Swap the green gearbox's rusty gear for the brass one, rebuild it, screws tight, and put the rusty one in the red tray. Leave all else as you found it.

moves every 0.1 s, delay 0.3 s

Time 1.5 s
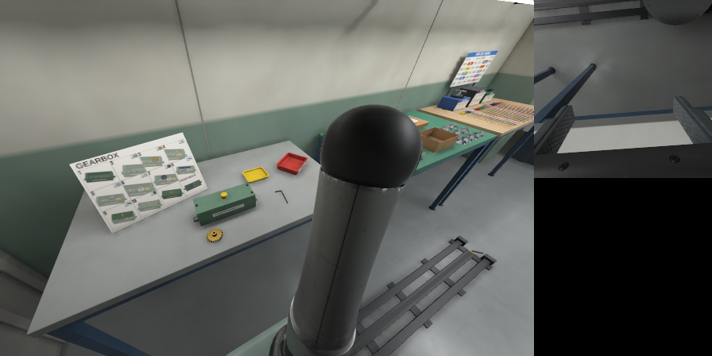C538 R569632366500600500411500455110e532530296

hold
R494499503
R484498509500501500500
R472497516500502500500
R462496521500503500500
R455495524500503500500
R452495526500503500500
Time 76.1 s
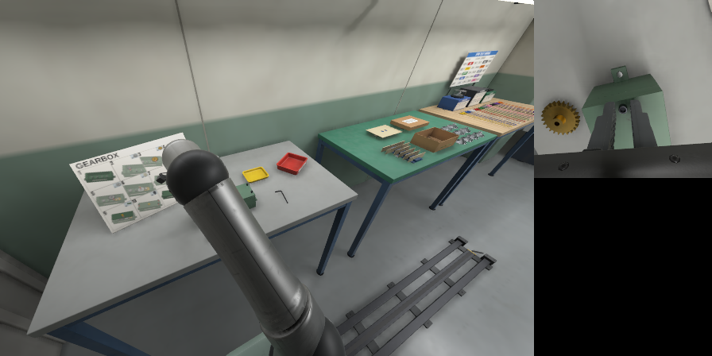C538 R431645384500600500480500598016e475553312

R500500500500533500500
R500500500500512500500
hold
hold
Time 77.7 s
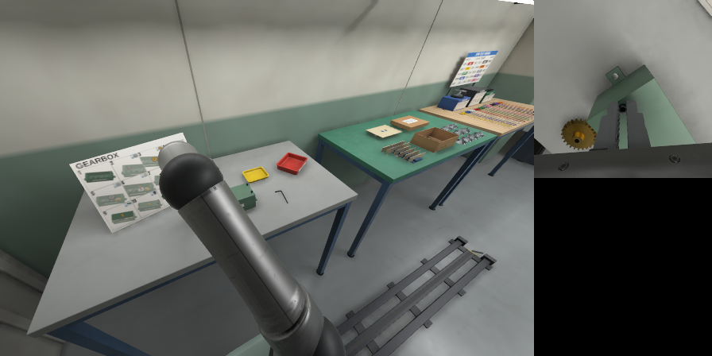C538 R431645384500600500495500600008e473553311

R500500499499442500500
R500500499499442500500
R500500499499442500500
R500500499499442500500
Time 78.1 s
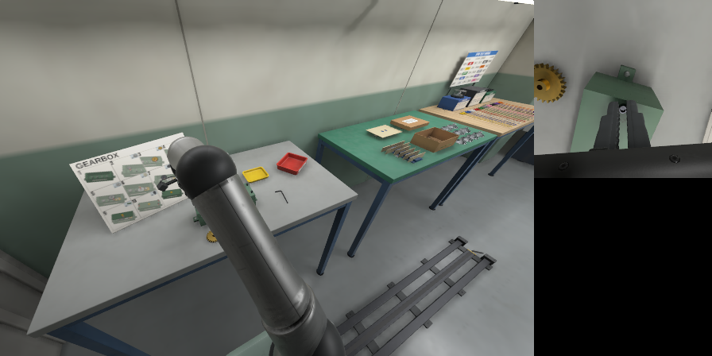C538 R431645384500600501418500558008e478552314

R500500499500441500500
R500500499500441500500
R500500499499442500500
R500500499499442499500
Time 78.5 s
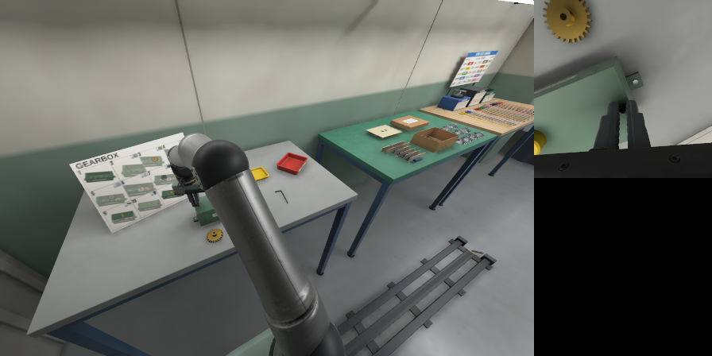C538 R431645384500600500404500473008e484551319

R500500499500442500500
R500500499500441500500
R500500499500442500500
R500500499500442500500
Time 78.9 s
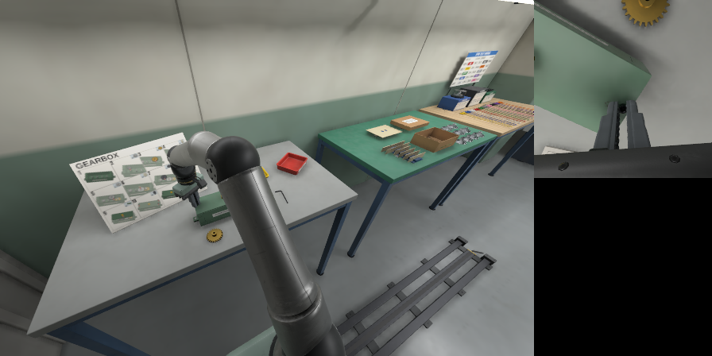C538 R431645384500600500462500408008e488552323

R500500500499441500500
R500500500499441500500
R500500500500442500500
R500500500500442500500
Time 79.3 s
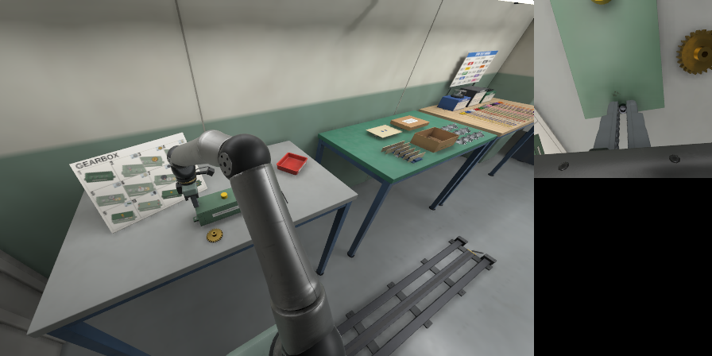C538 R431645384500600500548500412008e493552327

R500500500500442500500
R500500500500442501500
R500500500500446501500
R500500500500466500500
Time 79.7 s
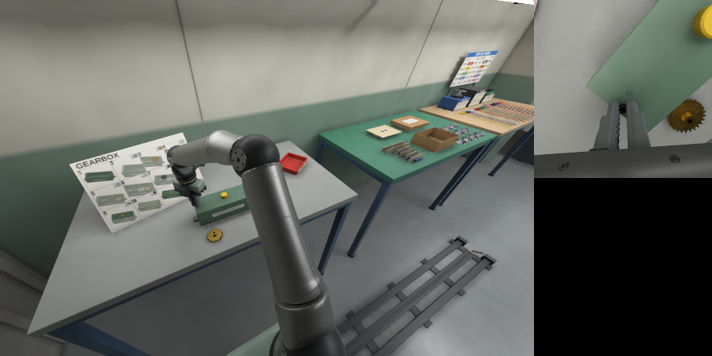C538 R431645384501600500599499483008e498555332

R500500500500488500510
R500500500500499500508
hold
hold
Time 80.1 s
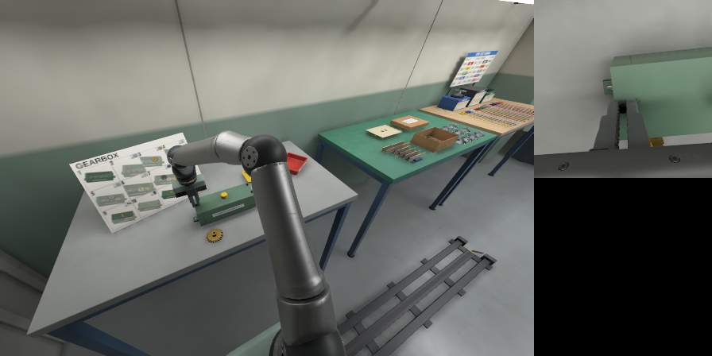C538 R431645384500600500589500545008e502557336

R500500500500504500500
R500501500500525500500
R500501500500547500500
R499500500500556500500
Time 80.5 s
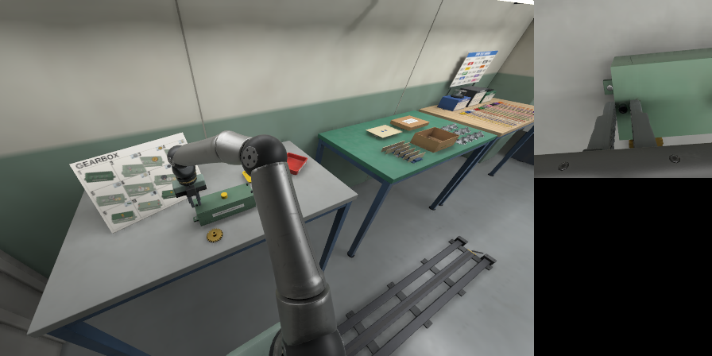C538 R431645384500600500590500544016e503557336

R500499500500558500500
R500499500500559500500
R500500500500559500500
R500501500500558500500
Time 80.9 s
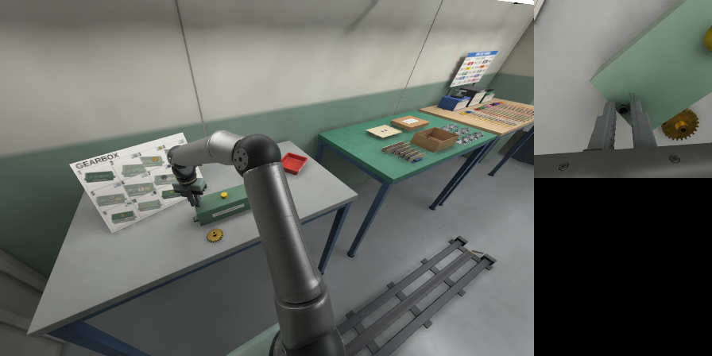C538 R431645384500600500597500476016e499555333

R500500500500558500500
R500499499500558500500
R500500500500558500500
R500500500500559500500
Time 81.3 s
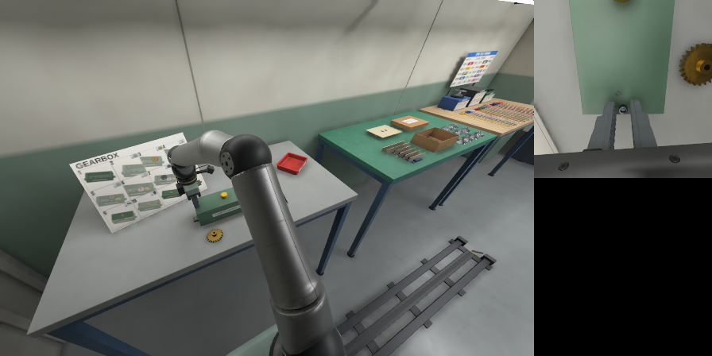C538 R431645384500600500542500409016e494553328

R500500500500559500500
R500500500500558500500
R500500500500558500500
R500500500500558500500
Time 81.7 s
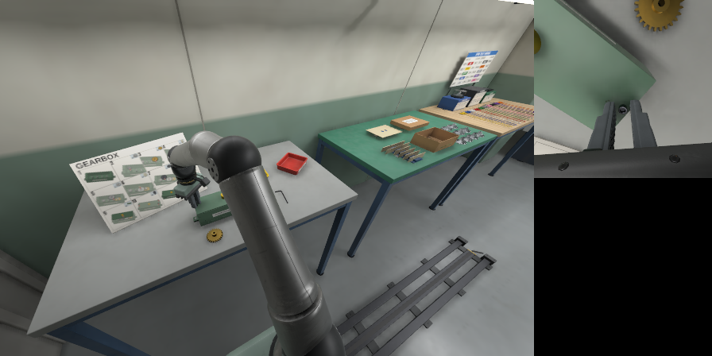C538 R431645384500600500455500411016e489552324

R500500500500558500500
R500500500500558500500
R500500500500559500500
R500500500500558500500
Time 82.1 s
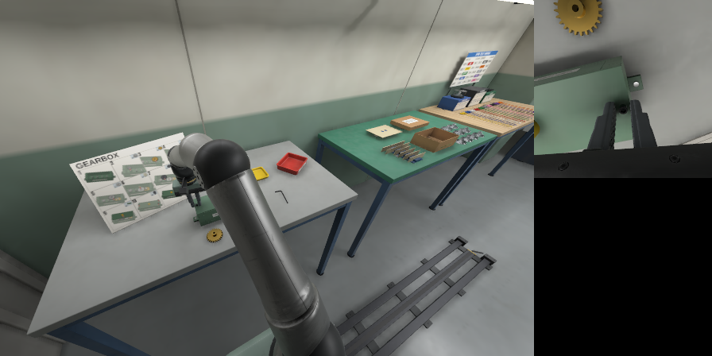C538 R431645384500600500402500480016e484551319

R500500500500558500500
R500500500500559500500
R500500500500559500500e491502493
R500500500500558500500
